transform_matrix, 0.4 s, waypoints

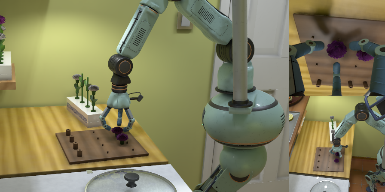R 347 322 50, 0 0 -100, -27 96 0, 57, tips 0 -37 139, 31 18 138, -32 18 138. Base. Camera -255 1771 661, 31 -90 -29, -94 -34 6
matrix: -0.964 -0.267 0.001 0.347 -0.267 0.964 0.000 0.322 -0.001 0.000 -1.000 0.050; gripper: 0.057; thumb: 0.000 -0.037 0.139; index: 0.031 0.018 0.138; middle: -0.032 0.018 0.138
base: 0.000 0.000 0.000

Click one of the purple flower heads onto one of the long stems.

matrix: -0.964 -0.267 0.002 0.347 -0.267 0.964 0.000 0.321 -0.002 0.000 -1.000 0.034; gripper: 0.044; thumb: 0.000 -0.032 0.133; index: 0.024 0.014 0.133; middle: -0.024 0.014 0.133
